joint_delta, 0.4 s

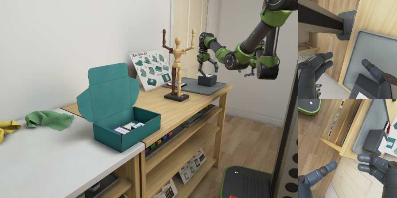R joints 79 -15 133 -2 -113 -100, 213 -468 99, 59 14 -79, 73 32 60, 42, tips 0 -30 129, 12 29 131, -12 29 130. L joints -49 34 80 -9 -106 -138, 411 -204 146, -47 4 -88, 88 -5 -48, 69, tips 0 44 145, 12 -42 147, -12 -42 147. Torso joints 638. Base. Camera 191 1250 436, 41 -85 -32, -90 -43 -1

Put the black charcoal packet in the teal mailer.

R500500501500500500499t500500500i500501500m500500500 L500499502501500500501t500500500i500499500m500499500 B537453503
